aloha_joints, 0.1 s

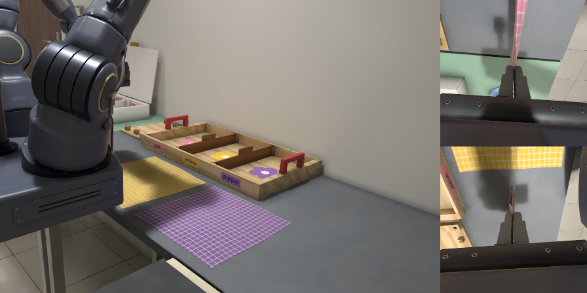R joints -36 50 24 102 -36 49 -8, 304 143 933, 0 10 -100, -100 0 0, 2. L joints -2 8 -26 128 -33 39 92, 304 352 934, 0 10 -100, -100 0 0, 2. Torso joints 533. Base. Camera -217 -819 1192, 68 66 -31, 71 -70 6
[-0.043, 0.142, -0.448, 2.238, -0.575, 0.681, 1.612, 0.02, -0.627, 0.881, 0.411, 1.783, -0.636, 0.847, -0.139, 0.02, 0.533, 0.000, 0.000, 0.000]

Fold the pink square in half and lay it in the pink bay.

[-0.055, 0.151, -0.440, 2.229, -0.579, 0.686, 1.616, 0.00, -0.628, 0.872, 0.404, 1.788, -0.634, 0.844, -0.123, 0.00, 0.533, 0.000, 0.000, 0.000]
